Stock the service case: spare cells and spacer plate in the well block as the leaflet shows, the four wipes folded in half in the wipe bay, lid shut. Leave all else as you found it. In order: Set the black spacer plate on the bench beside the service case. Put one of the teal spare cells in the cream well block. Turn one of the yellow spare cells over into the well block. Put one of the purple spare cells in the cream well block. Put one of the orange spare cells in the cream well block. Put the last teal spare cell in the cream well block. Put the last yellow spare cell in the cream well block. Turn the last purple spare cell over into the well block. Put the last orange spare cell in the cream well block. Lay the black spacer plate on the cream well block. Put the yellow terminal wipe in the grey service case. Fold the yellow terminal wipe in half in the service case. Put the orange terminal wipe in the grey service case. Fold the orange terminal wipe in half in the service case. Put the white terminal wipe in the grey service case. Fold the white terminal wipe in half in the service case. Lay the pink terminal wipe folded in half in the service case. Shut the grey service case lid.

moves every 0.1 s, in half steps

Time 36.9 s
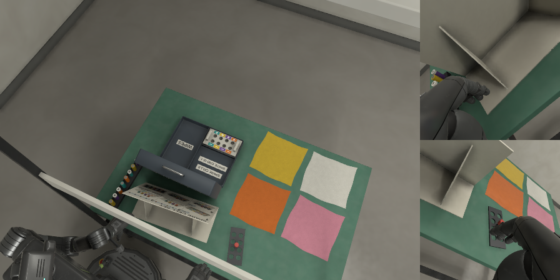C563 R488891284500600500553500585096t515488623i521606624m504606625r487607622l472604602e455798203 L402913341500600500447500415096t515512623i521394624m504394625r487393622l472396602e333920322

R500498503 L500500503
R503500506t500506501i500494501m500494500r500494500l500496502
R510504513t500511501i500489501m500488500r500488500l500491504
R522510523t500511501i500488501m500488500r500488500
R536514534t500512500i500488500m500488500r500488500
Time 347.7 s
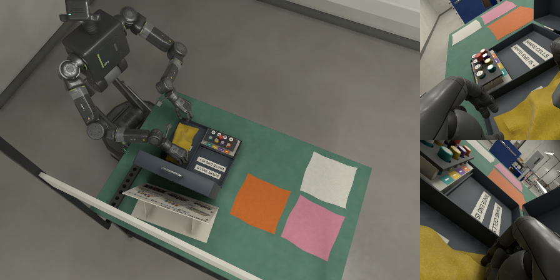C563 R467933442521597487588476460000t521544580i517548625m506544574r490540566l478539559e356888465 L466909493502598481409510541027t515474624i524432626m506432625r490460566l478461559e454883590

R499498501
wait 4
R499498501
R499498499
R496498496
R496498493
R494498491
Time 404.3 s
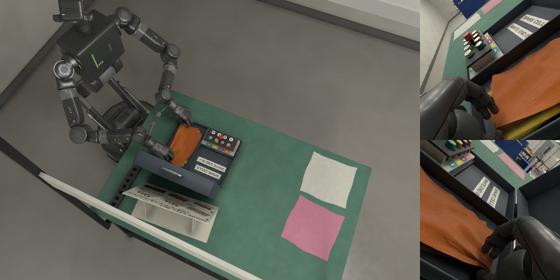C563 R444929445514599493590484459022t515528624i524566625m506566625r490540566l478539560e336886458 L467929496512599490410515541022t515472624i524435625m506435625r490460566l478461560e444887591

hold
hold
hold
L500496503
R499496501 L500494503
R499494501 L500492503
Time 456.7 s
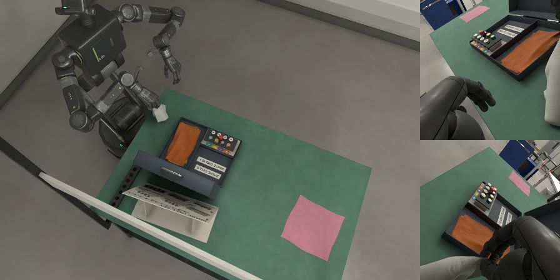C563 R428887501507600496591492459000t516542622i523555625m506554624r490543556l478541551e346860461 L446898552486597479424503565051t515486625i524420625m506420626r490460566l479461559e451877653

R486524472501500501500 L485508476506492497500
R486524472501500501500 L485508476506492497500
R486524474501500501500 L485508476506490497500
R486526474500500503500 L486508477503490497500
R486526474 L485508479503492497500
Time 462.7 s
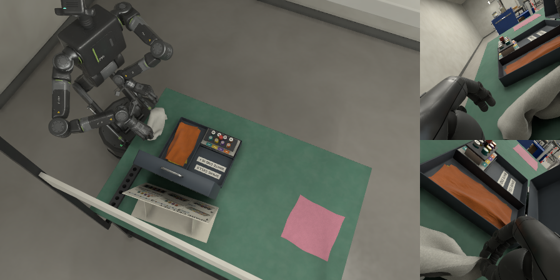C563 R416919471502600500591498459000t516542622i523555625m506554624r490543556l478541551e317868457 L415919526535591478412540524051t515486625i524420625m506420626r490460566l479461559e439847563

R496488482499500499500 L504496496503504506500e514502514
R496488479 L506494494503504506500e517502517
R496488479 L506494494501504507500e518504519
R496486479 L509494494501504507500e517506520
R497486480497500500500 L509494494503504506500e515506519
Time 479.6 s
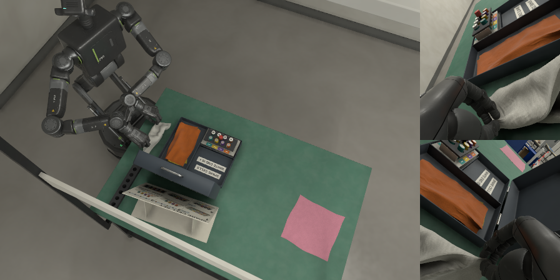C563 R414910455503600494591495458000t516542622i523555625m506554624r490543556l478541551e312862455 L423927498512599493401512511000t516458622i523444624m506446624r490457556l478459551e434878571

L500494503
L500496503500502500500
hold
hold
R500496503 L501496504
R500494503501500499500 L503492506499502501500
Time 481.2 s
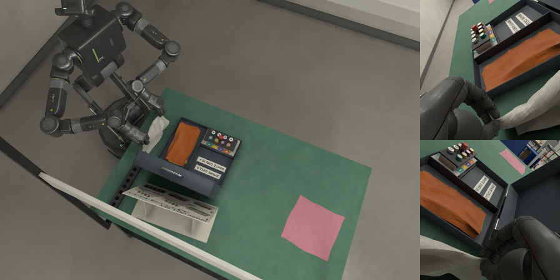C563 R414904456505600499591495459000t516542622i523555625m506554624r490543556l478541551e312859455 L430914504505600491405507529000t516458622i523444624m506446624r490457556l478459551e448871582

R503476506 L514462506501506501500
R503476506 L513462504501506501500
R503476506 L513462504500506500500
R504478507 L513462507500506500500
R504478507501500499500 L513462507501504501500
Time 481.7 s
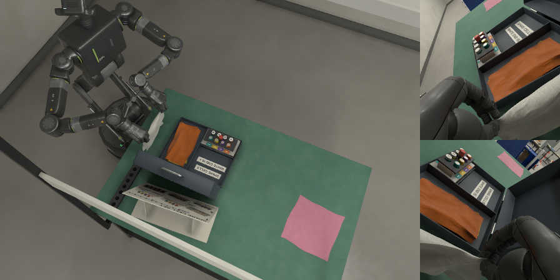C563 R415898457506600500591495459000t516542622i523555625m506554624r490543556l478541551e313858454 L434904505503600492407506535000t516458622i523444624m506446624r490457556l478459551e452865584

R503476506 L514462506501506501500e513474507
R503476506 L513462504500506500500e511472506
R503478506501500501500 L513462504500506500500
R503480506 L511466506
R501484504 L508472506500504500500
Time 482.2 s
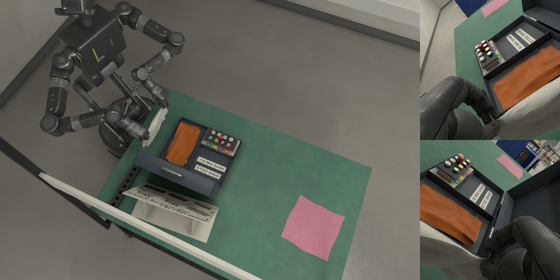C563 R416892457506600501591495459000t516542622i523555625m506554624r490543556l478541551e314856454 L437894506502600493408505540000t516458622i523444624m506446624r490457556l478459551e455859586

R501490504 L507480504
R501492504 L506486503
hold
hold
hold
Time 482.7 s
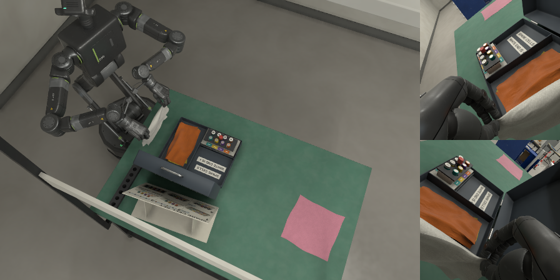C563 R417891458506600501591495459000t516542622i523555625m506554624r490543556l478541551e315855454 L438891506502600493409505541000t516458622i523444624m506446624r490457556l478459551e456858587

hold
hold
hold
hold
hold
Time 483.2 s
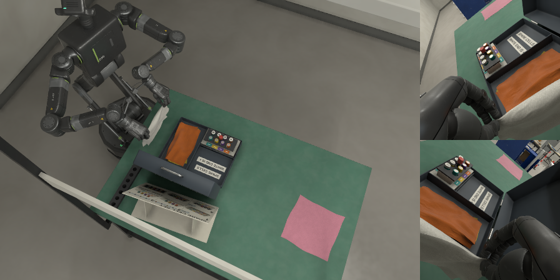C563 R417891458506600501591495459000t516542622i523555625m506554624r490543556l478541551e315855454 L438891506502600493409505541000t516458622i523444624m506446624r490457556l478459551e456858587

hold
hold
hold
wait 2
R501498501 L503498503
R506500500 L506500500
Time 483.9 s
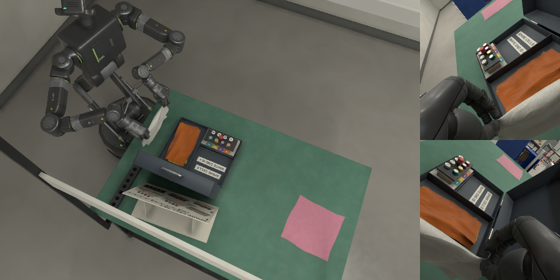C563 R417891458506600501591495459000t516542622i523555625m506554624r490543556l478541551e315855454 L439891506502600493409505541000t516458622i523444624m506446624r490457556l478459551e456858587

R514502497499500499500 L514502497
R520504495 L520504495
R523506492 L523506492
R527506490499500499500 L527508490500500497500
R528506489 L528508489
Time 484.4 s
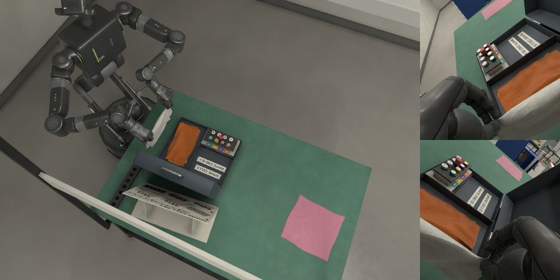C563 R422893455506600501591494459000t516542622i523555625m506554624r490543556l478541551e319857454 L444893504503600493409506541000t516458622i523444624m506446624r490457556l478459551e456858588

R527508490 L527508490
R523508492499500499500e517500500 L521510493
R517512495 L518512496e503500503
R511514497 L514514497
R508516500 L507516499499500499500
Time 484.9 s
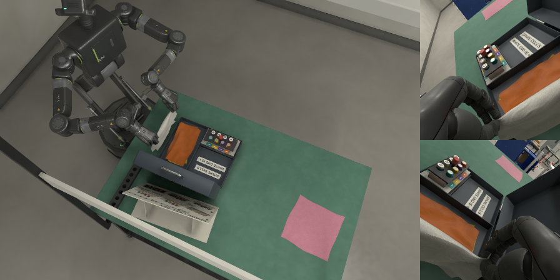C563 R428897452507600500591494459000t516542622i523555625m506554624r490543556l478541551e324858455 L450897501504600493409506541000t516458622i523444624m506446624r490457556l478459551e456859588

R506518500 L506520500
R503518500 L504518501
R500518503 L500518503
R494520506 L493520504
R489520508 L487522507
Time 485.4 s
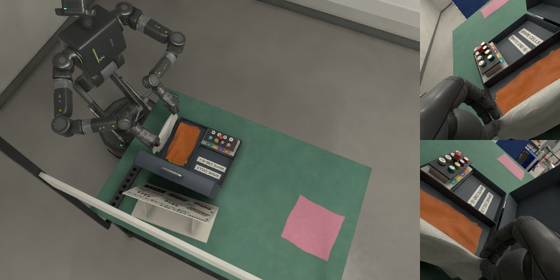C563 R429903452507600500591494459000t516542622i523555625m506554624r490543556l478541551e324861455 L450903501504600493409507541000t516458622i523444624m506446624r490457556l478459551e455862589

R484520510 L484520510
R480520511 L481520513
R479522513 L479522513
R476524512 L474524514
R473526515 L473524515
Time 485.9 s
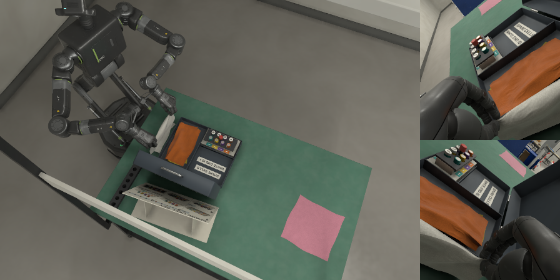C563 R424909454507600500591493459000t516542622i523555625m506554624r490543556l478541551e319863456 L446909503504600492409507541000t516458622i523444624m506446624r490457556l478459551e454867589

R470526515 L472526517e496512501
R469524517 L470526515
R470524518 L469528517
R470526515 L469528517
R470528515 L470526515
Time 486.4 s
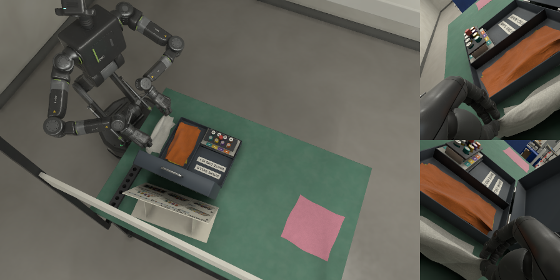C563 R415917458507600500591493459000t516542622i523555625m506554624r490543556l478541551e311865456 L437917507504600492409507541000t516458622i523444624m506446624r490457556l478459551e452871590

R470526515 L470526515
R473524515 L473524515
R474522514 L474522514
R477520514501500501500 L476520512
R479518513 L479520513500500503500
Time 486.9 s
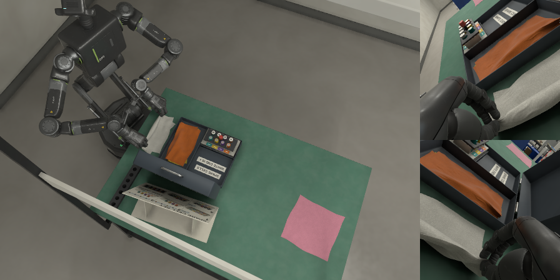C563 R408924462507600501591494459000t516542622i523555625m506554624r490543556l478541551e305867457 L429924510504600492409507541000t516458622i523444624m506446624r490457556l478459551e450877590

R480518511 L480520511e494508500
R480520511 L481520513
R482516510501500501500 L482516510
R484514510 L484514510501500501500
R490508507 L490508507
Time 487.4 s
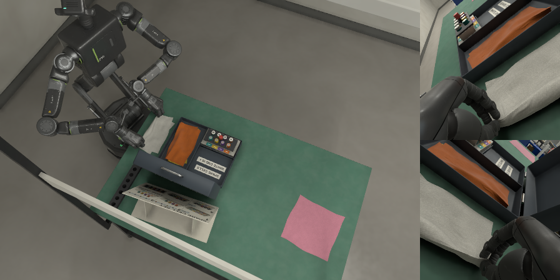C563 R403930464506600502591495459000t516542622i523555625m506554624r490543556l478541551e301868458 L424930513503600493409505541000t516458622i523444624m506446624r490457556l478459551e448880590

R491506506 L493504504
L496502504
hold
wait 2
Rt499503499i500499499m500500499r500500501l500500501
Rt499492501i501508500m500509501r500499504
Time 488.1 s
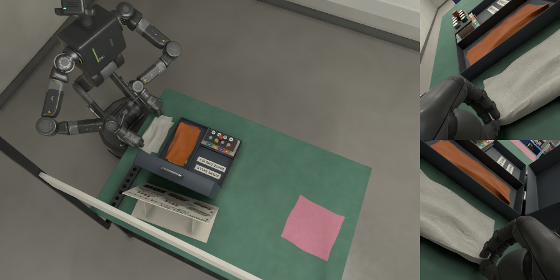C563 R402931465506600502591495458000t516542622i523555625m506554624r490543556l478541551e300868459 L423931513502600493409505541000t516458622i523444624m506446624r490457556l478459551e448880590

R500496503t499479502i501517501m500519502r500498508l501498505
Rt499475502i500521501m500519502r500499505l501498508
Rm500515501
Rr500500502
hold
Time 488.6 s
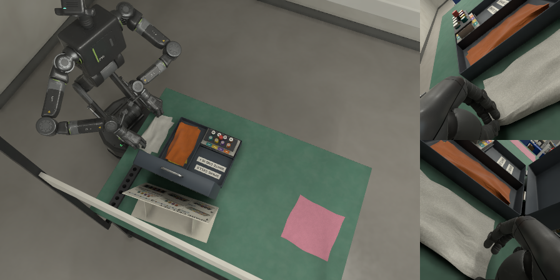C563 R402930465506600502591495458044t515517624i523577625m506576626r490541563l479539559e300868459 L423931513502600493409505541000t516458622i523444624m506446624r490457556l478459551e448880590

Rr500500502
Rr500500502
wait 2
R500496503r500499501
R500494503
R500492503
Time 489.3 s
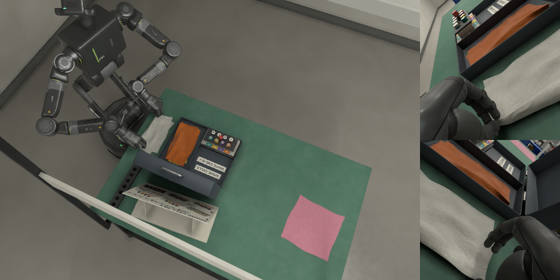C563 R402930465506600502591495458046t515516624i523577625m506577626r490540566l479539559e300868459 L423931513502600493409505541000t516458622i523444624m506446624r490457556l478459551e448880590

R500492503499500501500
R499492504
R500492506501500501500
R500492503
R500492503
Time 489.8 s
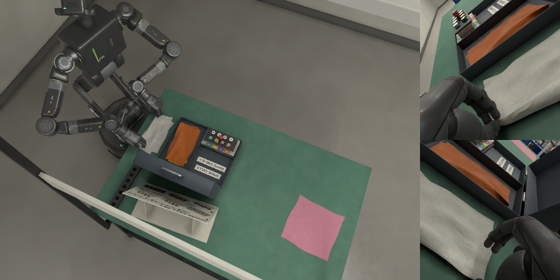C563 R402929465505600502591496458046t515516624i523577625m506577626r490540566l479539559e301867458 L423931513502600493409505541000t516458622i523444624m506446624r490457556l478459551e448880590

hold
R500494503
hold
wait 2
R500498503
R499500504
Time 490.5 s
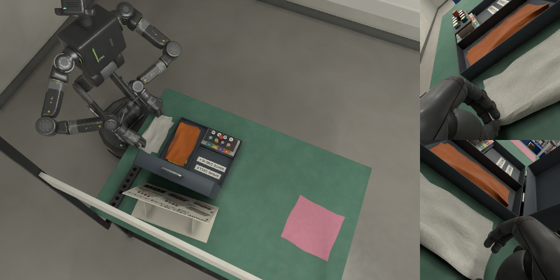C563 R402928465505600502591496458046t515516624i523577625m506577626r490540566l479539559e301867458 L423931513502600493409505541000t516458622i523444624m506446624r490457556l478459551e448880590

R497504506499500499500
R496508507
R496512510500500497500e494498500
R496512510499500496500
R497510506
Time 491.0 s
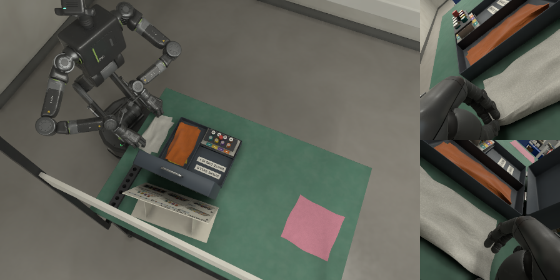C563 R401931467507600501591494458046t515516624i523577625m506577626r490540566l479539559e300867459 L423931513502600493409505541000t516458622i523444624m506446624r490457556l478459551e448880590

R497510506
R499508504501500499500
R500508503
R500506503
R500504503
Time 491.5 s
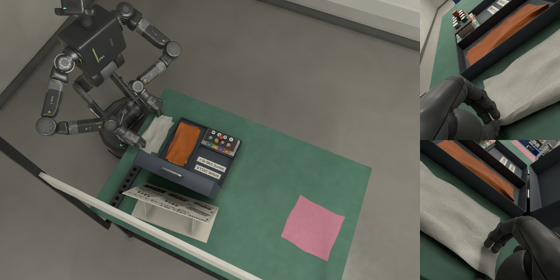C563 R400934467508600502591493458046t515516624i523577625m506577626r490540566l479539559e299869459 L423931513502600493409505541000t516458622i523444624m506446624r490457556l478459551e448880590

R500502503
R500500503
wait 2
Rt500505500i500495500m500494500
Rt500511500i500489500m500488500
Rt500512500i500488500m500487500
Rt500511500i500489500m500494500
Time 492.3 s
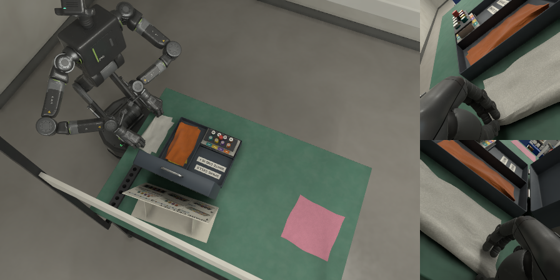C563 R400934467508600502591493458029t515524624i524568625m506567626r490540566l479539559e299869459 L423931513502600493409505541000t516458622i523444624m506446624r490457556l478459551e448880590

Rt500503500i500495500m500495499
Rt500503500i500496500
Rt500500499i500499500m500498500
Rt500505499i500497499m500497499r500500499l500500499
Rt501509498i499495499m500495499r500500497l500500497
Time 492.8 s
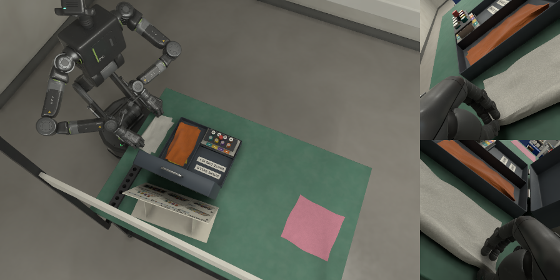C563 R400934467508600502591493458018t515530624i523562625m506563625r490540566l479539559e299869459 L423931513502600493409505541000t516458622i523444624m506446624r490457556l478459551e448880590

Rt501511498i499494499m500494498
Rr500500497
Ri500496499m499496499r500500497l501501498
Rt500503499l501501498
Rt499501500i500498500m500498500r500500497l501501498
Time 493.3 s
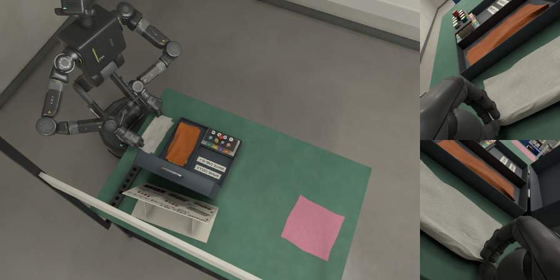C563 R400934467508600502591493458004t516538622i523557625m506558624r490540561l479540555e299869459 L423931513502600493409505541000t516458622i523444624m506446624r490457556l478459551e448880590

Rt499498501r500501498l500500498
Rt499497501
Rr500501500l500500501
Rr500501502
Rl500499502
Rr500500503l500499502
Rt500503500i500499500m500498500
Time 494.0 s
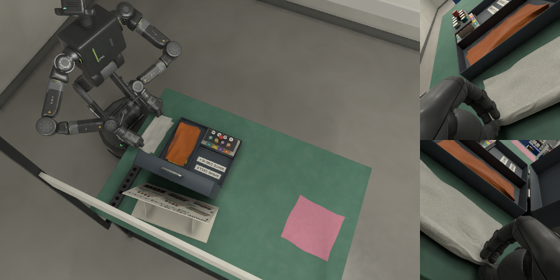C563 R400934467508600502591493458008t515535624i523557625m506558624r490541562l478539556e299869459 L423931513502600493409505541000t516458622i523444624m506446624r490457556l478459551e448880590

Rt501507498i500497499m500497499r499500500l501500500
Rt501509497i500495498m500495498r499500497l501501498
Rt501509497
Rt500507498l500501498
Rr500501497l500500498
Rm499496499
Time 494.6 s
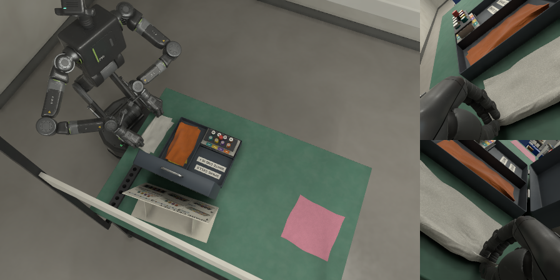C563 R401934467508600501591493458002t516539623i524555625m507556624r490541559l479541554e299869459 L423931513502600493409505541000t516458622i523444624m506446624r490457556l478459551e448880590

Rr500501497l500501498
R499498501l500501498 L501496501
R501494501r500501498 L501494501
R503490500 L500492503499500501500
R503488500499500501500 L501488504496502501500
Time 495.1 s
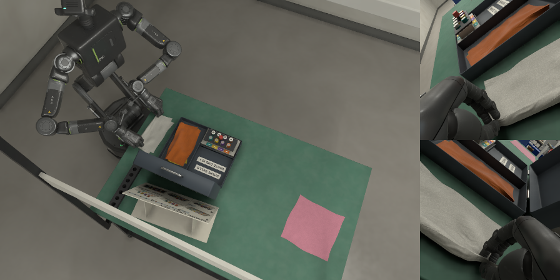C563 R401934467508600502591493458002t516539623i524555625m506556625r490542556l478541551e300869459 L424930513502600493409505541000t516458622i523444624m506446624r490457556l478459551e448880590

R504484499i499496499 L504484501
R504482499 L507482501499500501500
R506482497500500503500t501507498 L508480500
R506482497i499495499 L513478499
R507482496 L514478497
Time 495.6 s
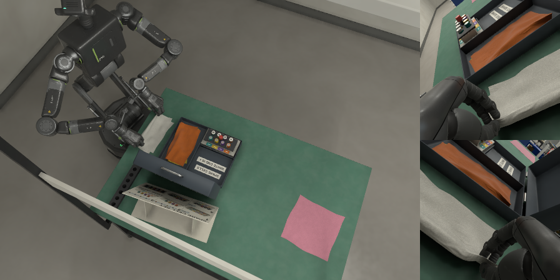C563 R402930466506600501591495458001t516539623i524555625m506556625r490543556l478541551e301867458 L426925512501600491409505542000t516458622i523444624m506446624r490457556l478459551e450878591

R509480497m500496499 L514478497
R511476494m500495498 L513478496
R513474496t501508497i499495498 L513476496e509482497
R514474494 L514476497e509480497
R516474493 L514476497
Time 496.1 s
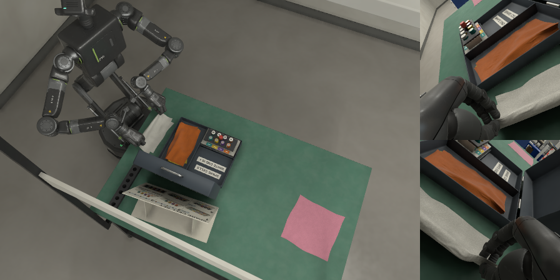C563 R405924464506600501591495458001t516538623i524554625m506555625r490543556l478541551e303866457 L429920511501600491409505542000t516458622i523444624m506446624r490457556l478459551e451874591

R517472495 L516476496
R516472496 L516476496
R516472496 L516474496
R516470493 L517472495
R517470495 L517470495
